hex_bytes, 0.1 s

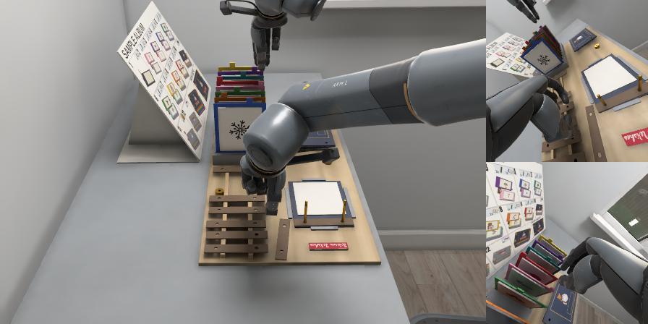R 36 375 1028, 0 100 6, 0 -6 100, 9, tips 17 34 123, 25 59 125, 6 60 124, -13 40 67. L 37 521 698, 0 100 1, 19 1 -98, 11, tips 17 -27 107, 26 -65 109, 6 -44 75, -13 -40 67. Base. Camera 582, -1 53 85, 100 1 0

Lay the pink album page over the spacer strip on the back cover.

86A7A5842800800800E6B8008008008008008008008008008008008007027DF83A800809802E22800800800800800800800800800800800800800800800
